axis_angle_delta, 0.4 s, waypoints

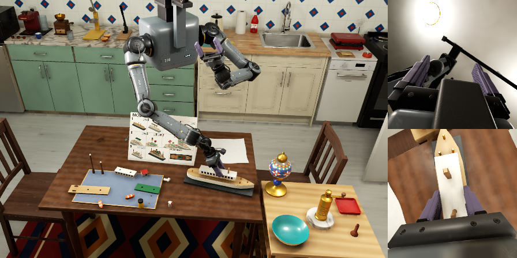R 573 -3 106, 39 35 -85, 67 -75 0, 47. L 384 -10 795, -12 -45 89, 78 50 37, 94. Base. Camera 1719 -909 1379, -70 44 -56, 52 85 1

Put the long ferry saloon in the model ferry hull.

right position: 0.0 0.0 -1.5; gripper: 3.7
left position: 0.0 0.0 0.0; rotation: 0.77 -0.06 -0.64 0.3
base: 0.0 0.0 0.0
